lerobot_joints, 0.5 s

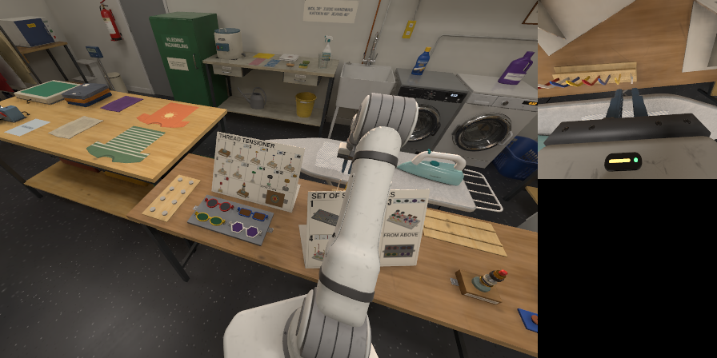R joints 33 44 80 0 55 -1, 589 -350 1035, 1 -1 -100, 54 84 0, 16. Torso joints 601. Base. Head -13 44. Camera 4 132 1636, 70 -16 -69, -22 -97 0
{"j1.pos": 33.5, "j2.pos": 43.7, "j3.pos": 80.4, "j4.pos": 0.0, "j5.pos": 55.2, "j6.pos": -0.9, "grip.pos": 14, "t1.pos": 601.2, "forward.pos": 0.0, "left.pos": 0.0, "turn_left.pos": 0.0, "pan.pos": -12.9, "tilt.pos": 44.0}

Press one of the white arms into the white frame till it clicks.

{"j1.pos": 32.7, "j2.pos": 46.3, "j3.pos": 77.6, "j4.pos": 0.1, "j5.pos": 55.1, "j6.pos": 0.4, "grip.pos": 14, "t1.pos": 601.1, "forward.pos": 0.2, "left.pos": 0.0, "turn_left.pos": 0.0, "pan.pos": -13.0, "tilt.pos": 44.0}
